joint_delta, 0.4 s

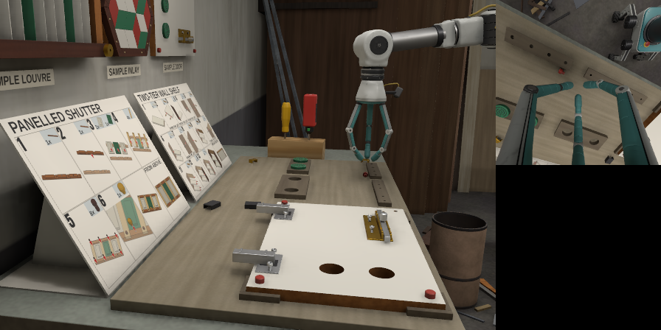R joints 80 119 -87 107 -87 82 109, 223 -597 91, 0 1 -100, 51 86 1, 24, tips 0 -19 199, 16 9 200, -16 9 200. Torso joints 372. Base. Camera 890 503 360, -28 -93 -23, -96 29 1

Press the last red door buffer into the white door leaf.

R501511437434494444467500t500500499i500500500m499500500 B500500500
